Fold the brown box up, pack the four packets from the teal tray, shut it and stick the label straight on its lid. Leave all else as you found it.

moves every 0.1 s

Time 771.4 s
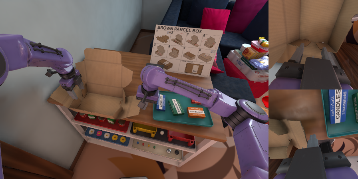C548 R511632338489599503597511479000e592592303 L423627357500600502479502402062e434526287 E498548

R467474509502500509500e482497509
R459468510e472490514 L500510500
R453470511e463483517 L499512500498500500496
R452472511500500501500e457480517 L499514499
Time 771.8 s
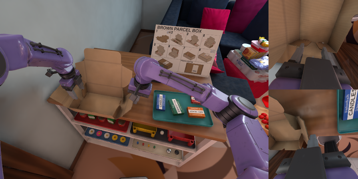C548 R498622340481598504596519479000e583589307 L424627357500600501479501402058e434527288 E498548

R453475511500500500500e456480514 L500515499497500500492
R457482511499500498500e454481511 L500517499
R460489510499500494515e451481508 L501516499496500501490
R465497510498500490500e448479505 L501518499495500501500
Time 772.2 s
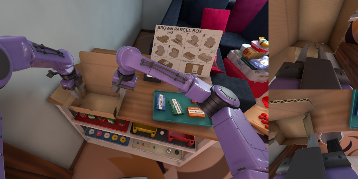C548 R484615343484599503596516479010e567582312 L424629357500600500479500402037e434528289 E498548

R470501509498500487500e448480501 L501516499495500501500
R480503507498500490500
hold
hold
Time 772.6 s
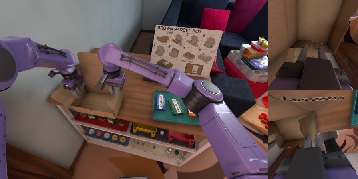C548 R476614345496600501598504479015e553577312 L424629357499600497479496402037e435529290 E498548

L500515500498500500487
hold
hold
hold
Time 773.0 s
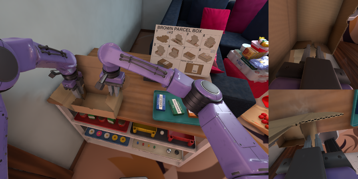C548 R476614345496600501598504479015e553577311 L424631356499600495479495402022e435530290 E498548

hold
R499501502
hold
hold
R494506504499500494525
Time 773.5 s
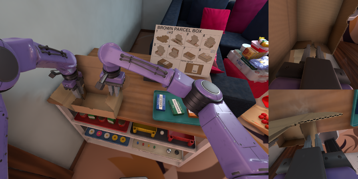C548 R476614345496600501598504479015e553577312 L424631356499600495479495402022e435530290 E498548

R491512505498499489540
R491518505497499487540 L498510500
R495521503497500489529
R500524501498500491500e483507496
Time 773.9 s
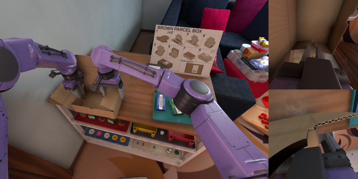C548 R474619346509600498598491480084e543575310 L424631356499600496479495402022e435530290 E498548

R503525501499500493500e492511497
R504526501499500495500e494514499
R504525501499500496500
R504524501499500496500
